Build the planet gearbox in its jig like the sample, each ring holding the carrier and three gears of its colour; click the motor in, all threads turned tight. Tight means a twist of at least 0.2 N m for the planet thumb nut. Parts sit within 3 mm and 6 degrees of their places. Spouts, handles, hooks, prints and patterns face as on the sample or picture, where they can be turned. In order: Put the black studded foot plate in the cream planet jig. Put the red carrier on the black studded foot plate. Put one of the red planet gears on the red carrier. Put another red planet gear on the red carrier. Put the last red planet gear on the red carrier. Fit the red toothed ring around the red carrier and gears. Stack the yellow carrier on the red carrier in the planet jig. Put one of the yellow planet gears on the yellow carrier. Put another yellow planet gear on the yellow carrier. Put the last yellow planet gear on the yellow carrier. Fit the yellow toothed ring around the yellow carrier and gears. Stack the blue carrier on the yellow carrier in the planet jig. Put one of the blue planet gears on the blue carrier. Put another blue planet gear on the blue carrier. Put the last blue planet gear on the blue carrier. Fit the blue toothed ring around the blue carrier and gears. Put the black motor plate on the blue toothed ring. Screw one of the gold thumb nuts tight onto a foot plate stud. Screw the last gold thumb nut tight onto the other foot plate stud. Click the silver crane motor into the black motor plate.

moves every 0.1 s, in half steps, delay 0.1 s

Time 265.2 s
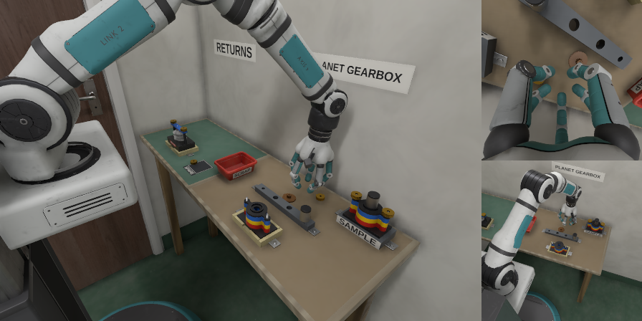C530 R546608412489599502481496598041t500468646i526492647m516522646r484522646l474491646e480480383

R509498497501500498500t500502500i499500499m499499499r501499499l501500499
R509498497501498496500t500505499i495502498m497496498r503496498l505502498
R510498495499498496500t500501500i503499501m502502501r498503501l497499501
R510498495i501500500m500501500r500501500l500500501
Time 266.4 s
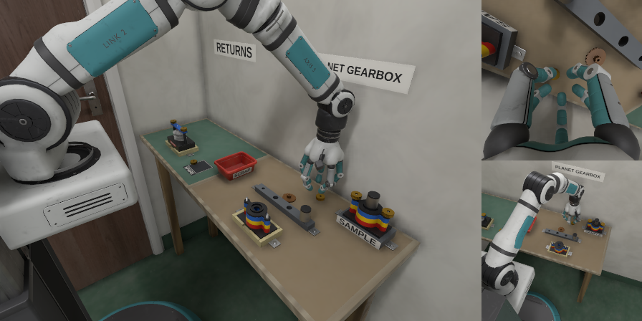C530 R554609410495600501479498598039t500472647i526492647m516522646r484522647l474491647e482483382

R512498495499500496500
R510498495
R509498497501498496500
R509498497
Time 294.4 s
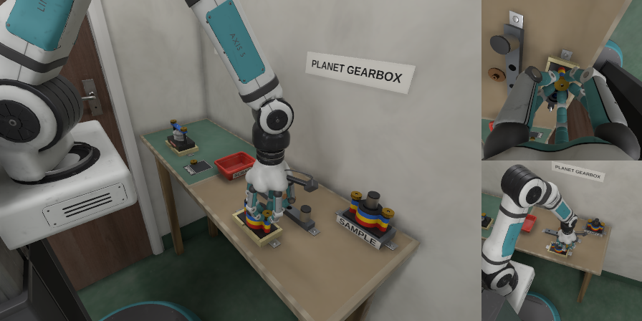C530 R513602372500600500400500501023t500480646i519494646m511516646r489516646l481494647e458455364

hold
Rt500505497i492503495m494492495r505493495l509504494
R499496497500506500500t500505498i492503496m495493496l509504496
R499496497500544500500
R500496500500584500500t500505498r505493496
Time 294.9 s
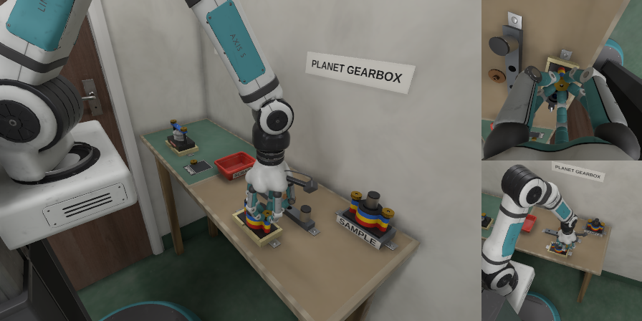C530 R513602372500600500400500502022t500481645i518494645m511515646r489515646l482494646e458455364

R500498500500604500500m494492495r505492496l511503495
R499498497501608498500t500506497i490504495m492491494r506490495l512503494
R499498497501608498500t500508496i489505494m491490493r507489494l513504493
R498498499500608500500i488505493r507489493l514504492
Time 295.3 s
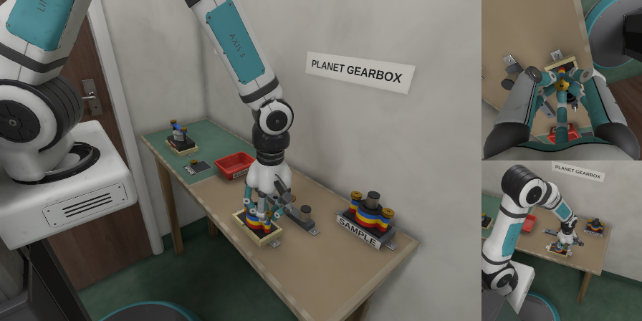C530 R513602372500600500432500573021t500481645i518494645m511515646r489515646l482494646e458455364

R499498497499608502500
R499498497500608500500r507489493
R498496499500608500500m491489492
R498496499500608500500
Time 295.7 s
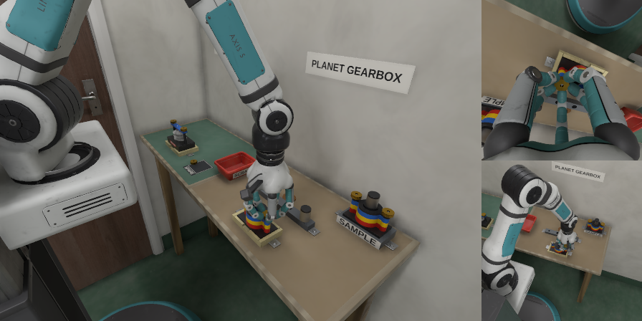C530 R513602372500600500504500600021t500481645i518494645m511515646r490515646l483494646e458455364

R501498498500608500500
R501498498500608500500
R499498497500608500500
R498496499500608500500
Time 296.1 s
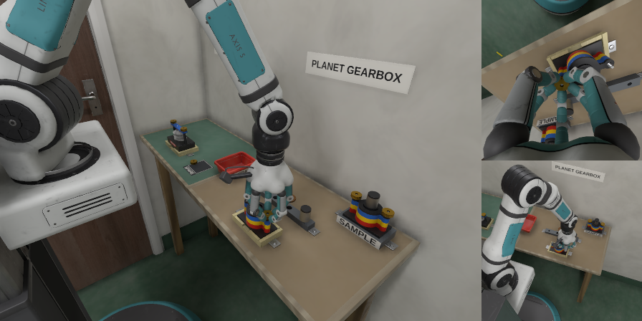C530 R513602372500600500574500567021t500481645i518494645m511515646r490515646l483494646e458455364

R498496499500608500500
R498496499500608500500
R499498497500608500500
R499498497500608500500
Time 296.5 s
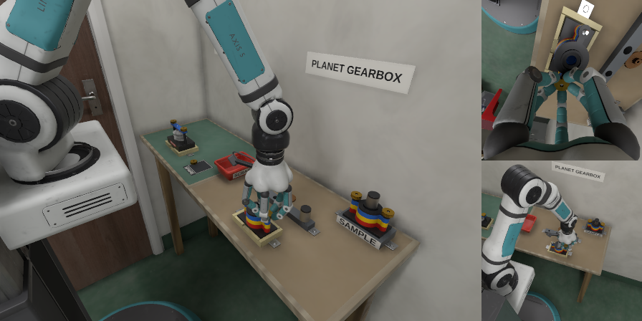C530 R513602372500600500600500494021t500481645i518494645m511515646r490515646l483494646e458455364

R499498497500610500500
R498496499500610500500
R498496499500608500500
R499498497500608500500
